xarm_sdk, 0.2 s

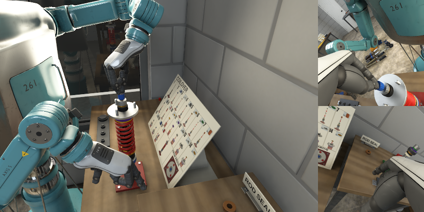R 439 -220 919, 0 14 -99, 100 -4 0, 72, tips 15 -12 123, 16 105 124, 6 44 74. L 400 -19 1067, 0 0 -100, 57 82 0, 0, tips 15 -44 124, 16 -54 126, 7 -44 67. Base. Camera 573 -535 1329, -10 85 -51, 99 12 0
right.set_servo_cartesian([438.6, -220.2, 919.4, -179.8, -7.9, 87.4])
right.set_gripper_position(638)
right.move_thumb(15.1, -12.3, 123.0)
right.move_index(15.6, 105.5, 123.8)
right.move_middle(6.1, 44.0, 74.0)
left.set_servo_cartesian([400.1, -18.7, 1067.3, 180.0, 0.1, 145.5])
left.set_gripper_position(0)
left.move_thumb(15.1, -44.2, 124.2)
left.move_index(16.4, -54.5, 125.7)
left.move_middle(6.6, -43.9, 67.1)
base.move(0.0, 0.0, 0.0)

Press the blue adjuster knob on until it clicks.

right.set_servo_cartesian([439.1, -220.3, 920.1, -179.9, -7.9, 87.4])
right.set_gripper_position(634)
right.move_thumb(15.0, -12.0, 123.1)
right.move_index(15.8, 105.6, 124.2)
right.move_middle(6.1, 44.0, 73.8)
left.set_servo_cartesian([400.0, -18.8, 1082.3, 180.2, 0.0, 145.5])
left.move_thumb(15.2, -51.0, 122.0)
left.move_index(17.7, -46.2, 122.7)
